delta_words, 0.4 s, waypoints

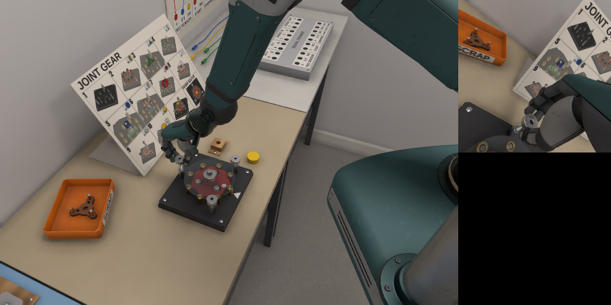R -121 636 597, 0 100 -1, -83 0 56, 18, tips 15 30 124, 24 63 125, 6 64 125. Base. Camera 733, 0 72 70, 100 -1 0

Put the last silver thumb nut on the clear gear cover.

R right 1 down 6 away 1 tipaway 0 close 15t501510497i499495499m500495498 B500500500
